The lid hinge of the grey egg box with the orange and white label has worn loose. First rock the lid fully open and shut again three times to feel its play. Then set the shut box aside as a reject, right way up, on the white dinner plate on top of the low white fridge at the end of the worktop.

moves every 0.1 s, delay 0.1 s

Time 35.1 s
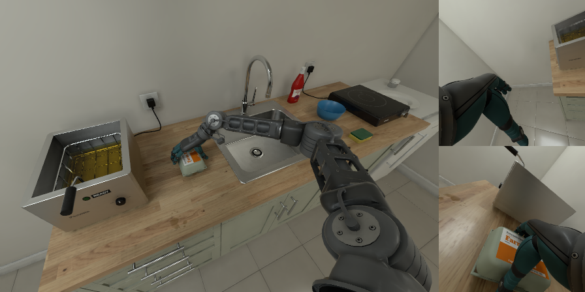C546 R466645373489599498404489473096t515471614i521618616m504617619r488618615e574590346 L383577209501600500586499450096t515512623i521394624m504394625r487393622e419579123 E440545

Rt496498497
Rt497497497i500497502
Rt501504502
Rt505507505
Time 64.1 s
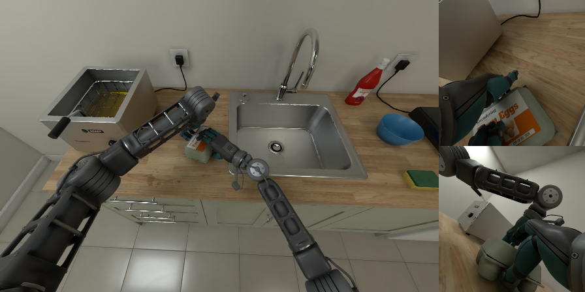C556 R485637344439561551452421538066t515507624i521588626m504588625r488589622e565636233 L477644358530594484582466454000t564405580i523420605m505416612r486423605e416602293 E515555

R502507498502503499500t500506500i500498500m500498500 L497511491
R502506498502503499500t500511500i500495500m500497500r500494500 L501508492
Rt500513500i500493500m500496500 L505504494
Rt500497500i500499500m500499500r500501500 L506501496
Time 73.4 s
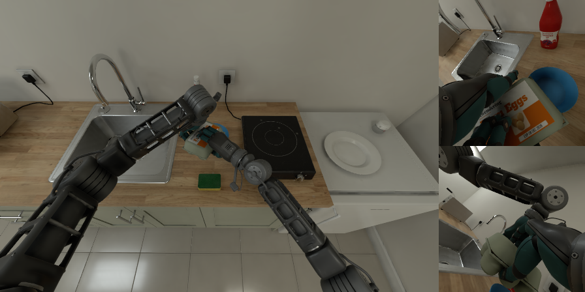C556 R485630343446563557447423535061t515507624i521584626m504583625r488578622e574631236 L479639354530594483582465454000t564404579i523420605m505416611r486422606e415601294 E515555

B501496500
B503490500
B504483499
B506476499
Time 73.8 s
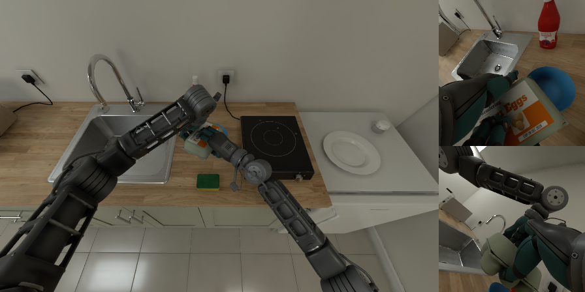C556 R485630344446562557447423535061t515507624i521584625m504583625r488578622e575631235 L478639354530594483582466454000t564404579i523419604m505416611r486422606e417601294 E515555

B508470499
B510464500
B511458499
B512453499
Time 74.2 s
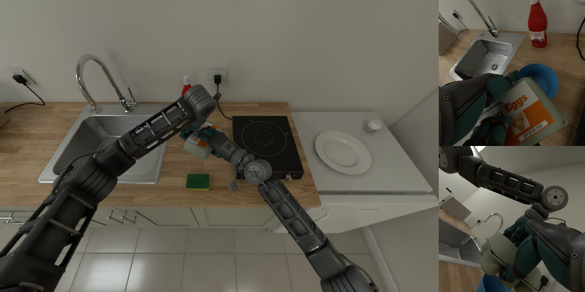C556 R485630344446562557447423535061t515507624i521584625m504583625r488578622e576631235 L479639354530594483582466454000t564404579i523419604m505416611r486422606e418601294 E515555

Li500503500 B514448499
B515444499
B516439499
B517436499
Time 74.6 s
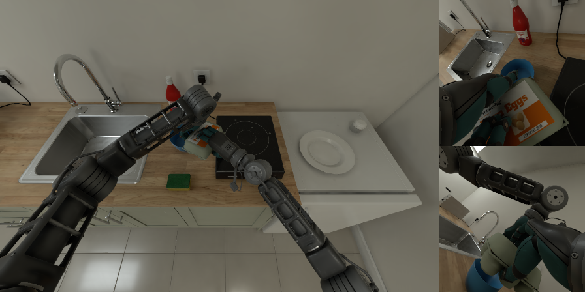C556 R485630344446562557447423535061t515507624i521584625m504583625r488578622e574631235 L479639354530594483582466454000t564404579i523420605m505416611r486422606e415601294 E515555

B518433499
B519430498
B520427498
Li499502499 B520425498
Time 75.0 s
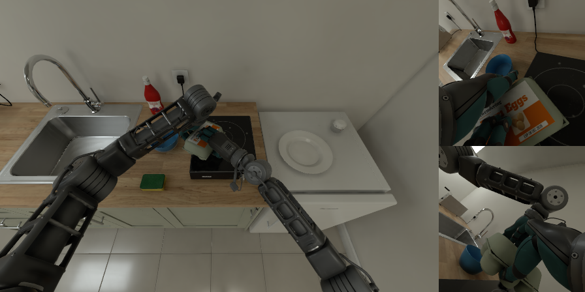C556 R485630344446563557447423535061t515507624i521584625m504583625r488578622e574631236 L479639354530594483582466454000t564404579i523420605m505416611r486422606e415601294 E515555

B520424499
Li500502498 B521423499
B522423499
B522423498
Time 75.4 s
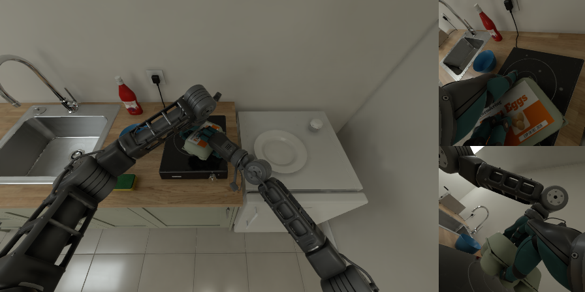C556 R485630344446563557447423535061t515507624i521584625m504583625r488578622e578631236 L479639354530594483582466454000t564404579i523419605m505416611r486422606e419601294 E515555

B521424498
B520425498
B520427499
B520429499
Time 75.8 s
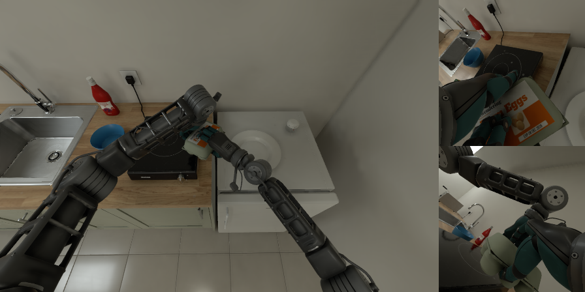C556 R485630344446563557447423535061t515507624i521584625m504583625r488578622e577631236 L479639354530594483582465454000t564404579i523419604m505416611r486422606e419601294 E515555

B520432499
Li499503500 B518435498
B517439498
B516444499
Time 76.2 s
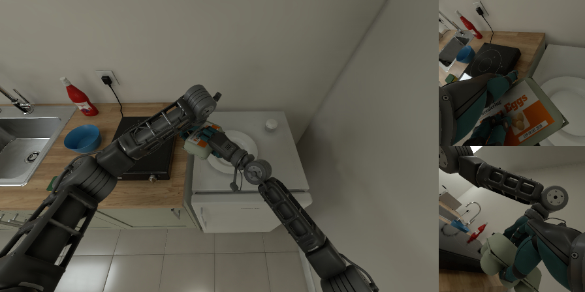C556 R485630344446563557447423535061t515507624i521584625m504583625r488578622e573631236 L479639354530594483582465454000t564404579i523420605m505416611r486422606e415601294 E515555

B515448499
B513453499
B512458499
Li500502499 B511464499
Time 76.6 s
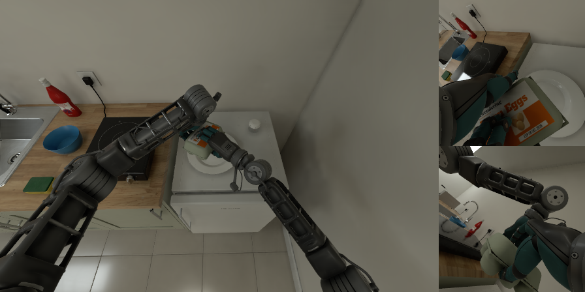C556 R485630343446563557447423535061t515507624i521584625m504583625r488578622e575631236 L479639354530594483582465454000t564404579i523420605m505416611r486422606e417601294 E515555

B509469500
B507475500
Li500502498 B505482500
B504488499
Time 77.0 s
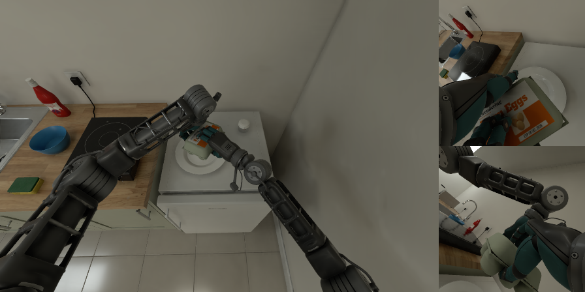C556 R485630343446563557447423535061t515507624i521584625m504583625r488578622e574631236 L479639354530594483582465454000t564404579i523420605m505416611r486422606e416601294 E515555

hold
hold
Li501503499
hold
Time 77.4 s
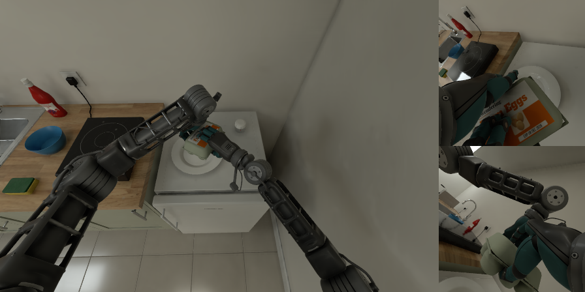C556 R485630344446562557447423535061t515507624i521584625m504583625r488578622e573631236 L479639354530594483582466454000t564404579i523419604m505416611r486422606e415601294 E515555

hold
hold
Li499502499
hold
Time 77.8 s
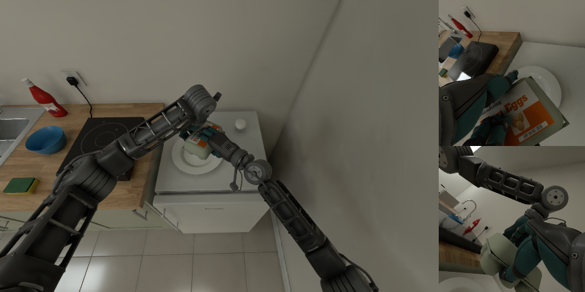C556 R485630344446562557447423535061t515507624i521584625m504583625r488578622e573631236 L479639354530594483582465454000t564404579i524420604m505416611r486422606e415601294 E515555

Li499502500
hold
hold
R498500504 L498500504
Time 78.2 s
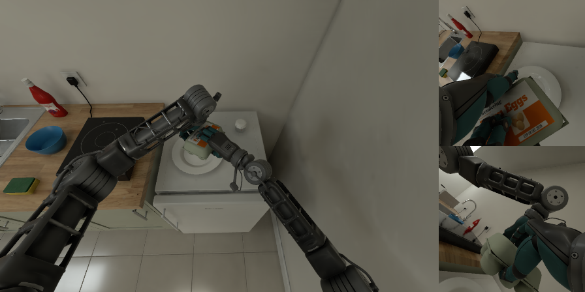C556 R485630344446563557447423535061t515507624i521584625m504583625r488578622e574631236 L479639354530594483582465454000t564404579i523419605m505416611r486422606e415601294 E515555

R495500509 L495500509
R490499517 L490499517
R487499523 L487498523
R484499528 L485499528
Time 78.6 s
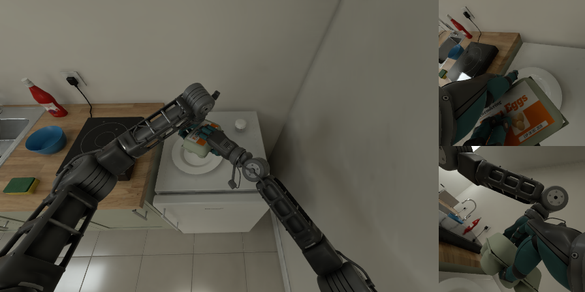C556 R482630349446562557447423535061t515507624i521584626m504583625r488578622e568630240 L475639359530594483582465454000t564404579i523420605m505416611r486422606e416599295 E515555

R484500530 L484499529
R484499529 L484499528
R485500526e473485518 L485499526i499502499
R488500520e481486515 L490499520
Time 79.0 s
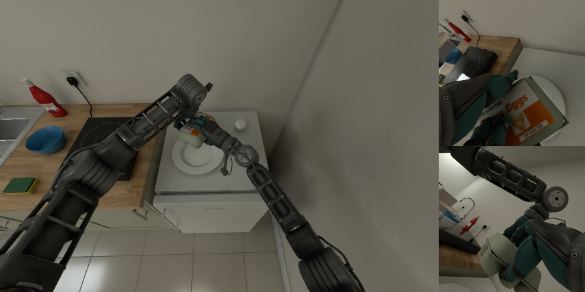C556 R475630360446562556447423535061t515507624i521584626m504583625r488578622e556625247 L469639370530594483582465454000t564404579i523420605m505416611r486422606e419596296 E515555

R493500514e489489511 L493499513
R497500507e495494506 L497499506
Re499497502 Li500502498
Li501502498
